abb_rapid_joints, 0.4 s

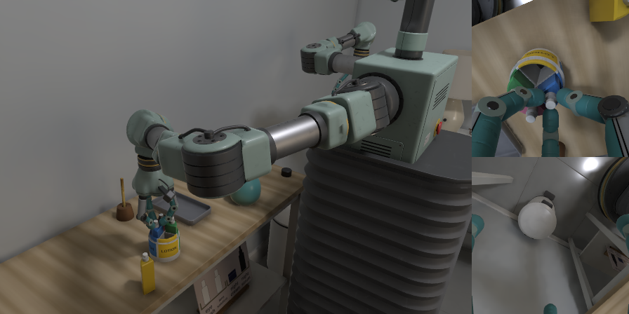R joints 86 9 77 104 42 132 -70, 326 -561 229, 0 0 -100, 0 100 0, 142, tips 0 -82 147, 71 41 147, -71 41 147. L joints 70 76 -78 103 -126 100 96, 412 463 105, 0 -2 -100, -17 98 -2, 15, tips 0 16 146, 13 -8 146, -13 -7 146. Torso joints 369. Base. Camera -203 1010 657, 52 -74 -42, -81 -59 4
T_ROB_R: MoveAbsJ [86.5,8.8,76.8,104.2,42.4,131.6,-70.5], vmax, fine, tool0;
T_ROB_R: g_MoveTo 142.1;
T_ROB_R: Set_thumb [0.0,-81.8,146.7];
T_ROB_R: Set_index [70.7,40.8,146.7];
T_ROB_R: Set_middle [-70.7,40.8,146.7];
T_ROB_L: MoveAbsJ [69.6,76.5,-78.1,103.4,-126.0,99.5,96.2], vmax, fine, tool0;
T_ROB_L: g_MoveTo 14.6;
T_ROB_L: Set_thumb [0.0,16.1,145.9];
T_ROB_L: Set_index [12.9,-7.6,145.7];
T_ROB_L: Set_middle [-13.0,-7.2,145.6];
Set_torso [369.0];
Set_base [0.0,0.0,0.0];

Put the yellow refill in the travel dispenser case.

T_ROB_R: MoveAbsJ [86.5,8.7,76.8,104.2,42.4,131.6,-70.5], vmax, fine, tool0;
T_ROB_L: MoveAbsJ [71.4,77.6,-77.7,104.1,-126.0,102.2,94.5], vmax, fine, tool0;
T_ROB_L: g_MoveTo 19.6;
T_ROB_L: Set_thumb [0.0,18.0,146.9];
T_ROB_L: Set_index [15.5,-8.6,146.7];
T_ROB_L: Set_middle [-15.7,-8.8,146.7];
Set_base [0.0,0.1,0.0];
